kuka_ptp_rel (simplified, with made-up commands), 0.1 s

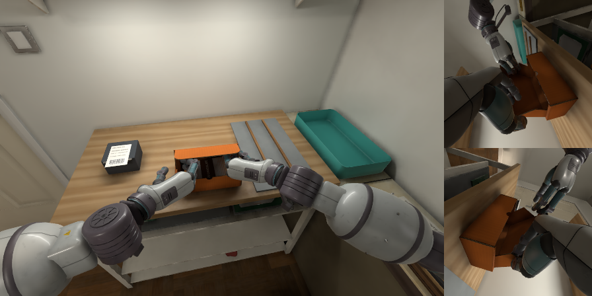R joints 44 54 -35 128 14 -24 -38, 692 -152 130, 96 -3 -28, 5 100 8, 0, tips 22 39 153, 31 56 153, 6 60 154. L joints 74 54 -74 136 -15 -45 0, 643 47 154, 95 6 -30, -9 99 -10, 40, tips 22 -27 153, 30 -88 154, 6 -88 154. Torso joints 417. Base. Head -11 42. Camera 225 -16 596, 73 -14 -67, -19 -98 0

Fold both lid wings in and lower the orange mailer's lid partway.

L: PTP_REL {A1 -1.17, A2 0.73, A3 1.74, A4 0.97, A5 0.48, A6 -1.51, A7 2.88}
L: GRIP(40.2)
